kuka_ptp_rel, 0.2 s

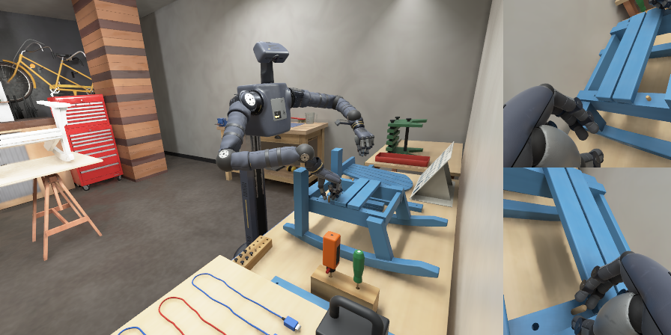R joints 24 47 -32 102 63 -61 -17, 515 -228 227, 0 0 -100, 69 72 0, 14, tips 15 32 124, 24 61 126, 6 61 125, -10 40 65, -21 39 59. L joints 68 65 -86 117 62 -34 17, 505 177 310, 12 -12 -99, -72 68 -17, 17, tips 15 -31 124, 24 -62 125, 6 -63 125, -10 -40 66, -21 -39 60. Torso joints 801. Base. Camera 915 -1109 664, -65 70 -30, 75 66 -7

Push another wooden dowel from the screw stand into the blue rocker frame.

R: PTP_REL {A1 0.06, A2 0.03, A3 0.02, A4 0.07, A5 0.03, A6 -0.09, A7 0.06}
R: GRIP(16.3)
R: SET_little({little_x -0.3, little_y 0.0, little_z 0.9})
L: GRIP(17.4)
